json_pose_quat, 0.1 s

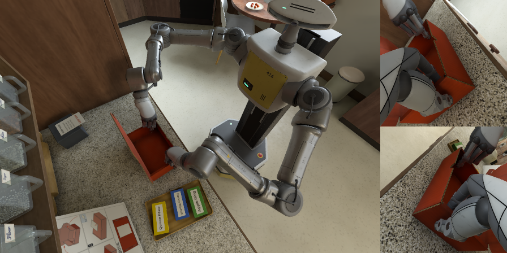R 660 -144 950, 28 1 -96, 2 100 2, 0, tips 18 48 133, 17 67 134, 7 48 67, -11 46 60. L 657 92 949, 29 1 -96, -7 100 -1, 0, tips 18 -47 133, 17 -71 135, 7 -48 70, -11 -46 62. Base. Camera 732 325 1647, -29 -44 -85, -84 55 0
{"right": {"position": [0.660, -0.144, 0.950], "rotation": [0.143, 0.010, 0.990, 0.008], "gripper": 0.000, "thumb": [0.018, 0.048, 0.133], "index": [0.017, 0.067, 0.134], "middle": [0.007, 0.048, 0.067], "ring": [-0.011, 0.046, 0.060]}, "left": {"position": [0.657, 0.092, 0.949], "rotation": [0.148, -0.034, 0.988, -0.002], "gripper": 0.000, "thumb": [0.018, -0.047, 0.133], "index": [0.017, -0.071, 0.135], "middle": [0.007, -0.048, 0.070], "ring": [-0.011, -0.046, 0.062]}, "base": [0.000, 0.000, 0.000]}

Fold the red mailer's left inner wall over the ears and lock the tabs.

{"right": {"position": [0.661, -0.145, 0.950], "rotation": [0.143, 0.011, 0.990, 0.008], "thumb": [0.020, 0.082, 0.113], "index": [0.023, 0.034, 0.118], "ring": [-0.011, 0.047, 0.060]}, "left": {"position": [0.657, 0.091, 0.950], "thumb": [0.018, -0.046, 0.133], "index": [0.017, -0.072, 0.135]}}
